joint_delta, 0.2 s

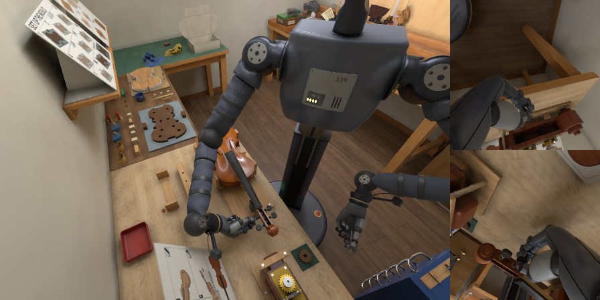R joints 35 23 -42 62 82 -103 61, 419 -108 876, -76 64 -9, 9 -2 -100, 3, tips 15 37 124, 24 56 125, 6 55 126, -10 42 56, -22 42 51. L joints 39 54 -116 124 -36 -78 -66, 360 219 877, 100 -4 0, 0 0 100, 0, tips 15 -42 124, 23 -50 126, 6 -50 125, -10 -42 60, -22 -40 55. Torso joints 807. Base. Camera 735 -12 1610, -59 -34 -73, -44 90 -6

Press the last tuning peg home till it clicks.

R499500500503500501502497t501513496i499494498m500494497r500500500l500500500 L500500500500499500500500t501497499i500501499m500501499r500500499l501500499 B500500500
